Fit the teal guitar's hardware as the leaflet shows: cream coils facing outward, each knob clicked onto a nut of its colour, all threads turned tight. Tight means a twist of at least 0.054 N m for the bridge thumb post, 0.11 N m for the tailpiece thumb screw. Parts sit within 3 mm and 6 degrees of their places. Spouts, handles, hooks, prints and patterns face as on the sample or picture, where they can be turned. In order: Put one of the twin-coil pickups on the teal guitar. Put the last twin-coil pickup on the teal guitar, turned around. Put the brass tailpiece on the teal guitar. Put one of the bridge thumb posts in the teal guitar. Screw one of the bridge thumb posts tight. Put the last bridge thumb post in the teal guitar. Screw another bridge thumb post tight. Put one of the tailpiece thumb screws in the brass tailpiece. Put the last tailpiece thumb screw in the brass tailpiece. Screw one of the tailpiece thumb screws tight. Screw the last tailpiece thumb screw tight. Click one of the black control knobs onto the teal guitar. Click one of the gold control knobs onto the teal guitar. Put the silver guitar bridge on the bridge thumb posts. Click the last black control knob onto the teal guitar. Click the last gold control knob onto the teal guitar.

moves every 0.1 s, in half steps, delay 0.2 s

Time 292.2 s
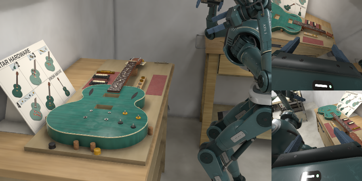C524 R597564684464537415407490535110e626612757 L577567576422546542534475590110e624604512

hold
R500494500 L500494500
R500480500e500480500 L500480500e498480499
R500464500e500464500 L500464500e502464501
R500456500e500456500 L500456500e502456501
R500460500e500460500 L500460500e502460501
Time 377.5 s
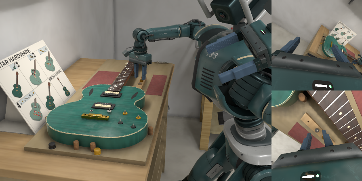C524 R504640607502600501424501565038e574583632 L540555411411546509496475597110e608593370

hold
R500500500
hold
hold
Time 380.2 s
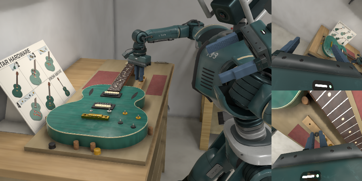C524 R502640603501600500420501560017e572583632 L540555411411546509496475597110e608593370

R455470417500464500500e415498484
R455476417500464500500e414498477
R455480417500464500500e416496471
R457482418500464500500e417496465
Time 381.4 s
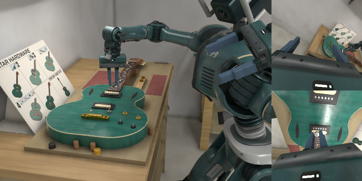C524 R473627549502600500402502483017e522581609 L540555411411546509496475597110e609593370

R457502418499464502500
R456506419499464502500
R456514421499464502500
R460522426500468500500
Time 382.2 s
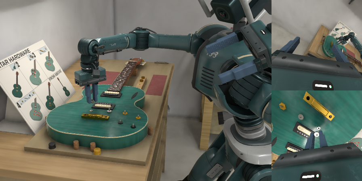C524 R456632518502600501421502439017e502582576 L540555411411546509496475597110e609593370

R500510500
R500504500
hold
hold
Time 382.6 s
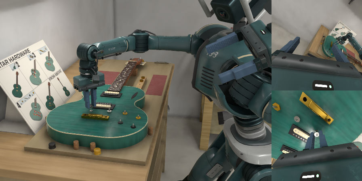C524 R455636515501600500423501436017e502584574 L540555411411546509496475597110e609593370

hold
R501504498
R501508498
R503512499
R502512501
R499510502
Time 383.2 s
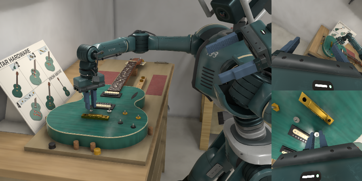C524 R455638515501600500423501436017e502584574 L540555411411546509496475597110e609593370

R498506499
hold
hold
R500504500500514500500
R500504500500534500500
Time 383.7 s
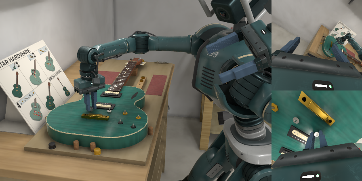C524 R455639515501600500423501436017e502585574 L540555411411546509496475597110e609593370

R500504500500564500500
R500504500500590500500
R500504500500602500500
R500504500500604500500
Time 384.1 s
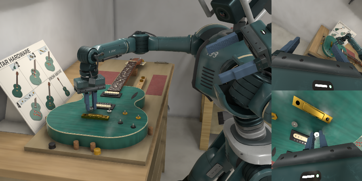C524 R455639515501600500409501458017e502585574 L540555411411546509496475597110e609593370

R500504500500604500500
R500504500500604500500
R500504500500606500500
R500504500500606500500
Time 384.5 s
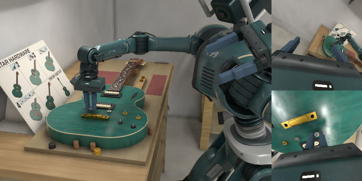C524 R455639515501600500403501524017e502586574 L540555411411546509496475597110e609593370

R500504500500604500500
R500504500500604500500
R500504500500604500500e501496503
R500504500500604500500
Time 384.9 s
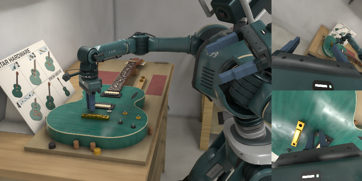C524 R455639515501600500449501586017e502587574 L540555411411546509496475597110e609593370

R500504500500604500500
R500504500500604500500
R500504500500604500500
R500504500500604500500
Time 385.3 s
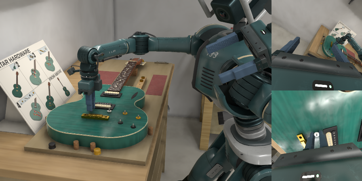C524 R455639515501600500533500594017e502586574 L540555411411546509496475597110e609593370

R500504500500604500500
R500504500501604498500
R500504500501606498500
R500504500500600500500
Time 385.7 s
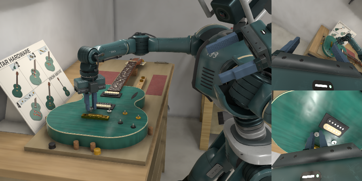C524 R455639515500600500585500553017e502587574 L540555411411546509496475597110e609593370

R500502500500576500500
R498502499500550500500
R498500499500526500500
hold
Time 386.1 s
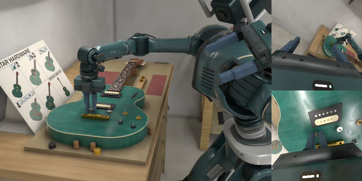C524 R455639515501600500598499482017e502588574 L540555411411546509496475597110e609593370

hold
R498502499500484500510
R500502500500464500506
R500500500500432500500
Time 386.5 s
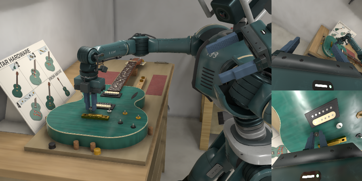C524 R455639515501600501594499466017e502588574 L540555411411546509496475597110e609593370

R500498500500406500500
R500500500500394500500
R500500500500390500500
R500500500500390500500
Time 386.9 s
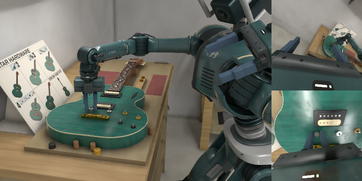C524 R455639515501600501599499513023e502588574 L540555411411546509496475597110e609593370

R500500500500390500500
R500500500500390500500
R500500500500392500500
R500500500501392498500
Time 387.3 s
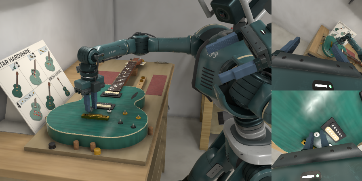C524 R455639515501600500557499582023e502587574 L540555411411546509496475597110e609593370

R500500500501390498500
R500500500500390500500
R500500500500390500500
R500500500500390500500
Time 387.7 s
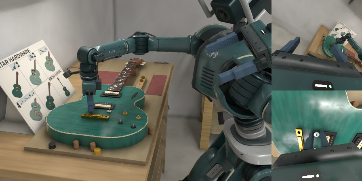C524 R455639515501600501479500598023e502586574 L540555411411546509496475597110e609593370

R500500500498390499500
R500500500498392499500
R500500500500392500500
R500500500500390500500
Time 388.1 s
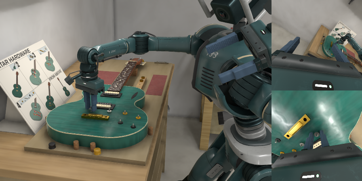C524 R455639515501600500413501550023e502586574 L540555411411546509496475597110e609593370

R499500497500390500500
R498500499500390500500
R500500500500390500500
R500500500500392500500
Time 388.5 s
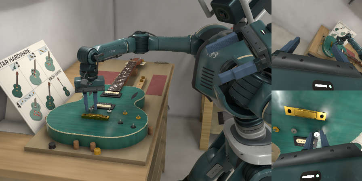C524 R455639515501600500405501470023e502585574 L540555411411546509496475597110e609593370

R500500500500392500500
R500500500500390500500
R500500500500390500500
R500500500500390500500
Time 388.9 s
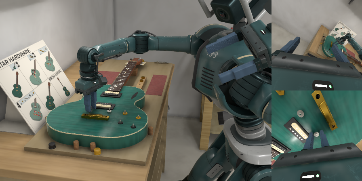C524 R455639515501600500448501415023e502585574 L540555411411546509496475597110e609593370

R500500500500394500500
R500500500500412500500
R502500501500434500486
R502500501500466500500
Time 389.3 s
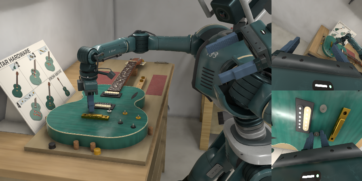C524 R455639515501600500537500407023e502584574 L540555411411546509496475597110e609593370

R500500500500494500500
R500500500501516498500
R500500500500536500500
R500500500500568500500
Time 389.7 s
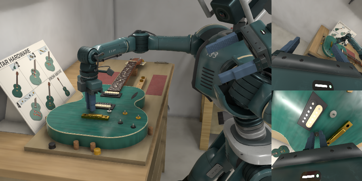C524 R455639515501600500563499422016e502584574 L540555411411546509496475597110e609593370

R500500500500596500500
R500500500500606500500
R500500500500608500500
R500500500500608500500
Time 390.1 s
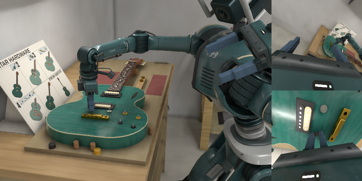C524 R455639515501600500529500404016e502585574 L540555411411546509496475597110e609593370

R500500500500610500500
R500500500500610500500
R500500500500608500500
R500500500500608500500
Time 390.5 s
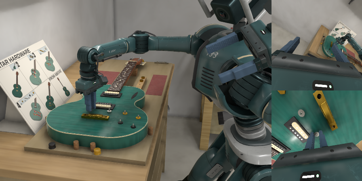C524 R455639515501600500450501413016e502585574 L540555411411546509496475597110e609593370

R500500500500610500500
R500500500500610500500
R498500499500610500500
R498500499500608500500
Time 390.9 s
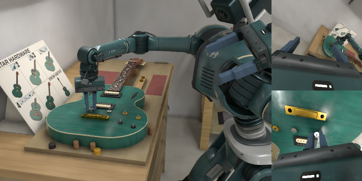C524 R455639515501600500401501488016e502586574 L540555411411546509496475597110e609593370

R498500499500608500500
R498500499500610500500
R498500499500610500500
R498500499500610500500
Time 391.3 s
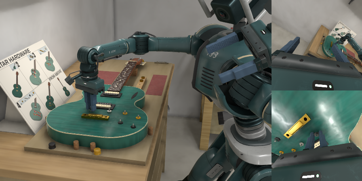C524 R455639515501600500424501565016e502586574 L540555411411546509496475597110e609593370

R498500499500610500500
R498500499502608501500
R498500499502608501500
R498500499499610502500
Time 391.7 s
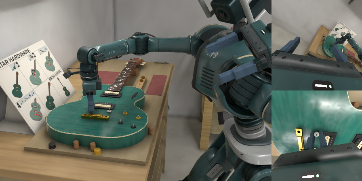C524 R456639515502600500497500600016e502587574 L540555411411546509496475597110e609593370

R498500499499610502500
R498500499500608500500
R500500500500608500500
R500500500500610500500
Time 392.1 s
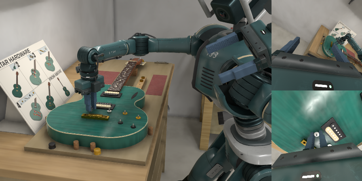C524 R455639515501600500571499570016e502588574 L540555411411546509496475597110e609593370

R500500500500606500500
R500500500500588500500
R500500500500566500500
R500500500500536500500
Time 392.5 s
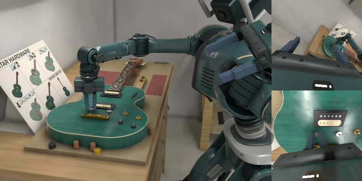C524 R455639515501600500600499506016e502589574 L540555411411546509496475597110e609593370

R500500500500512500500
hold
hold
R500500500500484500510
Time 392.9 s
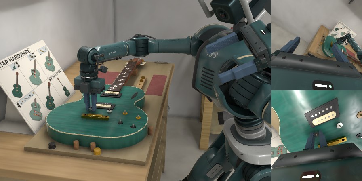C524 R455639515501600500594499466016e502589574 L540555411411546509496475597110e609593370

R500500500500464500506
R500500500500434500500
R500500500500406500500
R499500502500392500500
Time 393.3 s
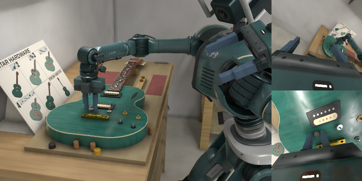C524 R455639515501600500598499478026e502589574 L540555411411546509496475597110e609593370

R499500502500390500500
R500500500500390500500
R501500498500390500500
R501500498500392500500
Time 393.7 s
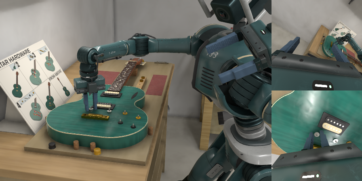C524 R455639515501600500586499552022e502588574 L540555411411546509496475597110e609593370

R500500500500392500500
R500500500500390500500
R500500500500390500500
R500500500499390502500
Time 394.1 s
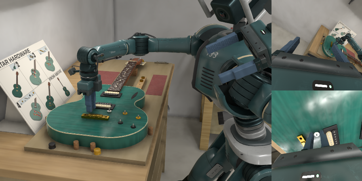C524 R455639515502600500530499595022e502587574 L540555411411546509496475597110e609593370

R500500500500390500500
R499500502500390500500
R500500500500390500500
R500500500500392500500
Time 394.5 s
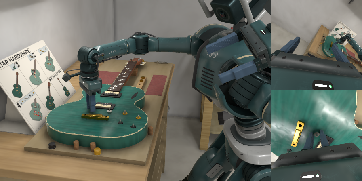C524 R455639515501600500441500581022e502586574 L540555411411546509496475597110e609593370

R500500500500392500500
R500500500500390500500
R500500500500390500500
R500500500500390500500
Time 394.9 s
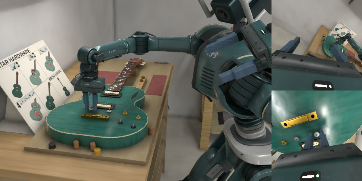C524 R455639515501600500401501511022e502586574 L540555411411546509496475597110e609593370

R500500500500390500500
R498498499500390500500
R498498499501392498500
R500500500501392498500
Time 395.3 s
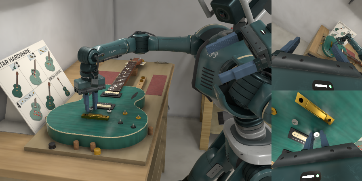C524 R455640515501600500425501434022e502585574 L540555411411546509496475597110e609593370

R500502500500390500500
R500500500500390500500
R500500500500394500500
R500500500500412500500
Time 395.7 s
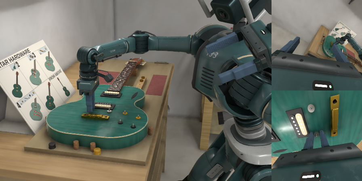C524 R455639515501600500487500401022e502585574 L540555411411546509496475597110e609593370

R500500500500434500486
R500500500500466500500
R500500500500494500500
R500500500500516500500
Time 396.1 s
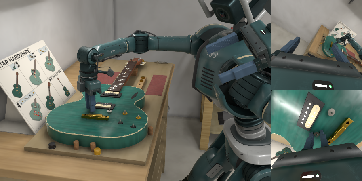C524 R455639515501600500556500417022e502585574 L540555411411546509496475597110e609593370

R500500500500536500500
R500500500500568500500
R500500500500594500500
R500500500500606500500
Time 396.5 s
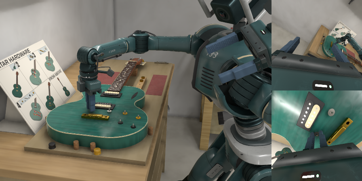C524 R455639515501600500552500415017e502585574 L540555411411546509496475597110e609593370

R500500500500608500500
R500500500500610500500
R500500500500610500500
R501500498500608500500
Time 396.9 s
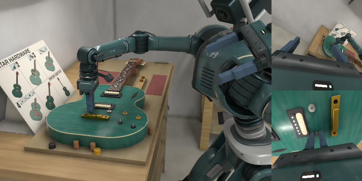C524 R455639515501600500479500402017e502585574 L540555411411546509496475597110e609593370

R501500498500608500500
R501500498500610500500
R501500498500610500500
R501500498500608500500
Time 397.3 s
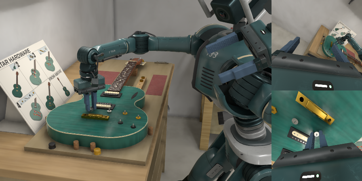C524 R455639515501600500420501441017e502586574 L540555411411546509496475597110e609593370

R499500497500608500500
R499500497500610500500
R499500497499610502500
R498500499499608502500
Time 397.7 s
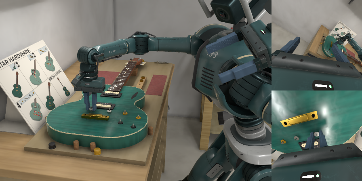C524 R455639515501600500404501529017e502586574 L540555411411546509496475597110e609593370

R498500499500608500500
R498500499500610500500
R498500499500610500500
R498500499500610500500
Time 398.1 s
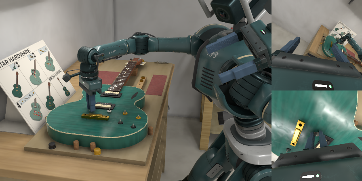C524 R456639515501600500447501585017e502587574 L540555411411546509496475597110e609593370

R498500499502610501500
R498500499502610501500e499496497
R497500501499608502500
R497500501499608502500
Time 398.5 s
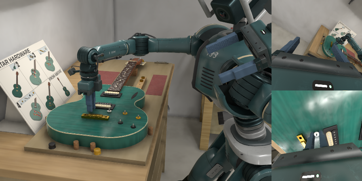C524 R456639515502600500537499593017e502588574 L540555411411546509496475597110e609593370

R497500501500610500500
R499500502500610500500
R499500502502606501500
R499500502500588500500
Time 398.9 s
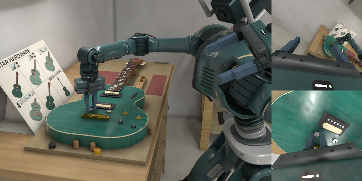C524 R455639515501600500593499536017e502588574 L540555411411546509496475597110e609593370

R499500502500566500500
R499500502500538500500
hold
hold
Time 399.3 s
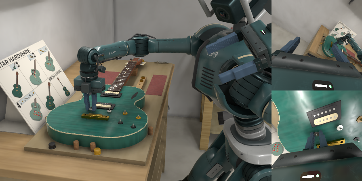C524 R455639515501600500596499471017e502589574 L540555411411546509496475597110e609593370

R499500502500484500510
R500500500500462500506
R500500500500432500500
R501500498502406501500
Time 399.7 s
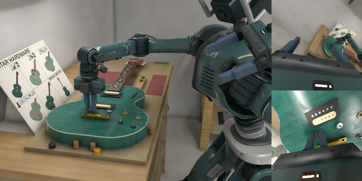C524 R455639515501600500595499469020e502589574 L540555411411546509496475597110e609593370

R500500500502394501500
R500500500500390500500
R500500500500390500500
R500500500500390500500
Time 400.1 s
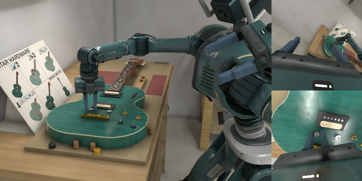C524 R455639515501600500597499522023e502588574 L540555411411546509496475597110e609593370

R500500500500390500500
R500500500500390500500
R500500500500390500500
R500498500500390500500
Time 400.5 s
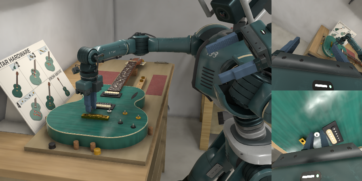C524 R455640515501600500540500592023e502587574 L540555411411546509496475597110e609593370

R500500500500392500500
R500500500500392500500
R500500500500390500500
R500500500500390500500
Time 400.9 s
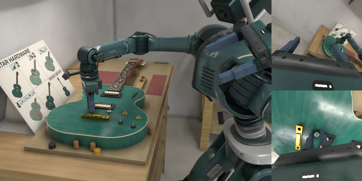C524 R455639515501600500459500591023e502586574 L540555411411546509496475597110e609593370

R500500500500390500500
R500500500500390500500
R500500500500390500500
R500500500500392500500
